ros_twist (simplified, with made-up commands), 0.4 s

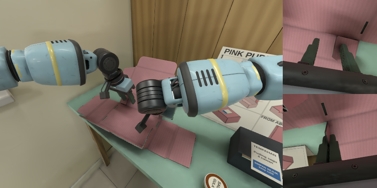R 561 -86 58, 53 -29 -79, 48 88 0, 2. L 633 57 62, 18 -28 -94, 57 81 -13, 44. Base. Head 0 38. Camera 229 0 407, 79 0 -62, 0 -100 0

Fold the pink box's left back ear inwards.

right_twist: {linear: {x: 0.000, y: 0.000, z: 0.000}, angular: {x: 0.00, y: 0.00, z: 0.00}}
right_gripper: {position: 0.000}
left_twist: {linear: {x: 0.022, y: -0.033, z: -0.039}, angular: {x: -0.05, y: 0.03, z: -0.05}}
left_gripper: {position: 0.044}
cmd_vel: {linear: {x: 0.000, y: 0.000}, angular: {z: 0.000}}
head: {pan: 0.00, tilt: 0.00}
